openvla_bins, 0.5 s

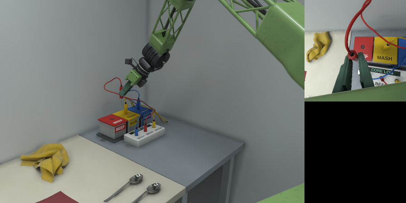R -136 -28 1406, -63 68 38, 36 -18 92, 15. Base. Camera 662, 3 -94 -34

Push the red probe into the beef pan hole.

95 158 158 151 149 132 0 128 128 128
